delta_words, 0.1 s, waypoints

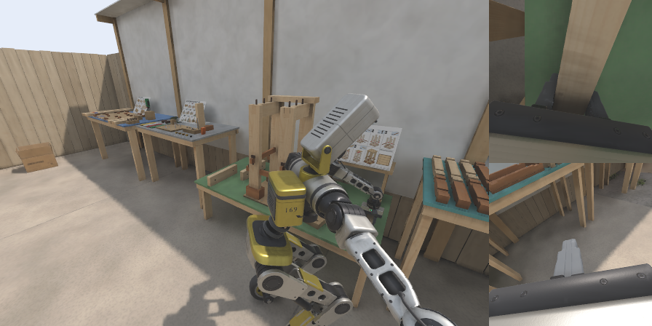R 688 464 28, 90 37 21, 24 -2 -97, 0. L 740 822 1003, 0 100 0, -77 0 63, 38. Base. Camera 870, -1 38 92, 100 1 0

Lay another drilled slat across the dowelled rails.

R right 0 L right 0 tipaway 1 close 30 B500500500
